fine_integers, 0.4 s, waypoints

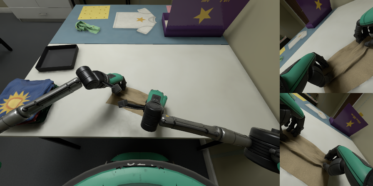R 381 -54 797, 17 -1 -99, 93 -32 16, 2, tips 16 45 122, 21 61 124, 4 64 125, -13 60 122, -28 62 109. L 454 99 795, -5 -7 -100, -88 48 1, 27, tips 15 -29 124, 21 -69 125, 4 -73 124, -12 -66 122, -28 -68 109. Base. Head 0 51. Camera 121 0 1298, 54 0 -84, 0 -100 0
38104,-5391,79684,24655,17653,1983,226,1584,4486,12188,2119,6055,12445,394,6369,12484,-1269,5997,12173,-2785,6194,10950,45350,9902,79536,15647,-26297,505,2651,1512,-2909,12380,2062,-6854,12540,412,-7267,12447,-1248,-6611,12169,-2791,-6838,10942,0,0,0,6,8918

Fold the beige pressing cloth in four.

38123,-5381,79678,24655,17653,1982,659,1551,4052,12365,2119,6218,12461,396,6419,12496,-1269,5908,12174,-2779,6107,10950,45279,9917,79344,15633,-26265,452,2721,1517,-2844,12391,2059,-6855,12543,402,-7361,12406,-1251,-6628,12173,-2773,-6893,10939,2,10,0,6,8908
